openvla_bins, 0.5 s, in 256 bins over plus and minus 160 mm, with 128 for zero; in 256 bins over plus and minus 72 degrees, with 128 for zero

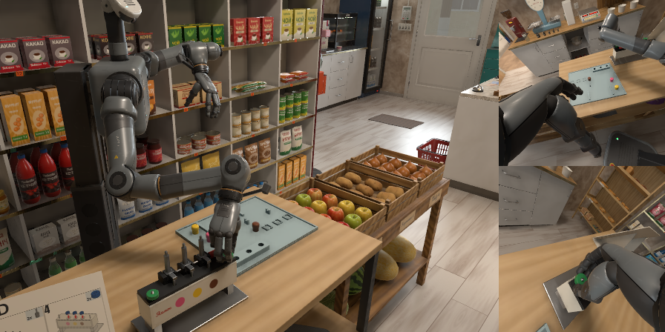R -53 229 1037, 0 92 39, -31 37 -87, 19, tips 16 30 123, 25 66 124, 6 66 124, -13 40 60. L -193 -216 1503, -34 92 21, -80 -40 45, 96, tips 17 13 122, 29 -106 123, 6 -107 125, -18 -107 121. Base. Camera 1616, 0 -92 -40

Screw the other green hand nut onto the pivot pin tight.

128 128 127 128 64 100 68 126 116 131 129 135 129 128 134 130 128 128 132 128 128 128 128 128 128 255 128 128 128 128 128 128 128 128 128 128 128 128 128 128 128
